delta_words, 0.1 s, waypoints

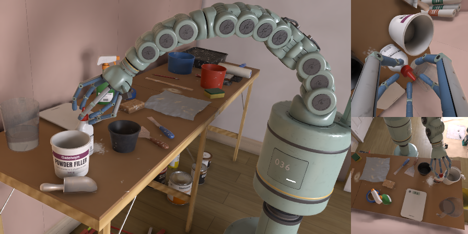R -239 449 924, -63 78 -6, -72 -55 42, 54, tips 0 -33 192, 31 -10 192, 19 27 191, -20 27 191, -31 -10 192. Camera 604, 5 42 91, 99 -11 0

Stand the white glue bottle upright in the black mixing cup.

R left 2 down 5 away 2 tipaway 1 ccw 1 tipright 9 close 9t500507499i492503499m496493499r504494499l508503498
